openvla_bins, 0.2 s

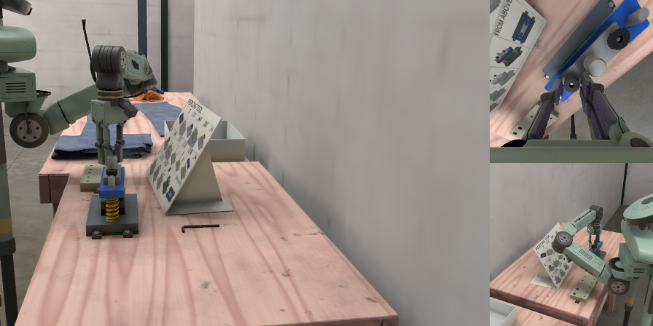R -340 -16 1397, -3 97 25, -58 19 -80, 31. Base. Camera 497, 4 -97 -25

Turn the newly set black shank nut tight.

129 128 127 131 48 107 66 128 128 128
